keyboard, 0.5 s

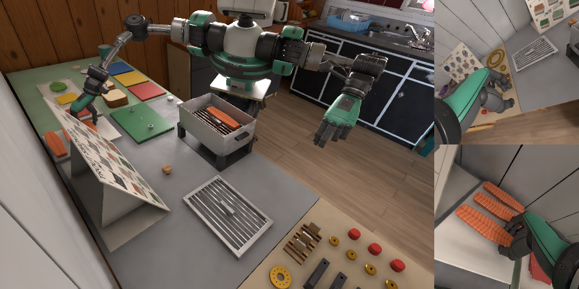R -511 612 799, 4 100 -3, -76 1 -65, 34, tips 16 23 124, 21 72 125, 4 70 125, -13 68 122, -28 70 109. L 340 406 524, 0 100 1, 61 -1 79, 24, tips 15 -28 125, 23 -67 125, 6 -67 125, -10 -40 66, -21 -40 59. Base. Camera 638, 5 65 76, 100 -7 0

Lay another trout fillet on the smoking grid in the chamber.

R> d7 r94 s1 q2 x15 L> x1
